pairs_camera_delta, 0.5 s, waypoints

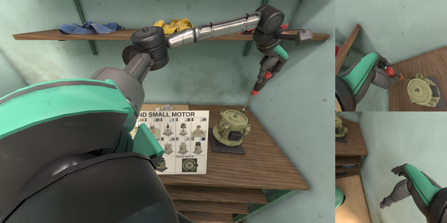R 421 245 -136, 1 77 64, 76 -42 50, 96, tips 15 -12 123, 21 106 124, 4 106 125, -13 107 122, -28 104 102. L 383 -130 475, 3 71 70, -96 22 -18, 14, tips 17 -27 124, 15 -66 125, 7 -45 63, -10 -43 56, -22 -42 51. Base. Head 57 39. Camera 587, 0 -77 -63

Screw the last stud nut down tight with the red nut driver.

R: position x=+1 y=+0 z=+0 | L: position x=+2 y=-1 z=+0 rotation rx=-0.1 ry=+30.4 rz=+35.0 grip=-14 thumb thumb_x=+1 thumb_y=-37 thumb_z=-16 index index_x=+7 index_y=+38 index_z=-19 middle middle_x=+0 middle_y=+0 middle_z=+0 ring ring_x=+0 ring_y=+0 ring_z=+0 little little_x=+0 little_y=+0 little_z=+0 | base forward=+0 left=+0 turn_left=+0.0 | head pan=-0.1 tilt=+0.0
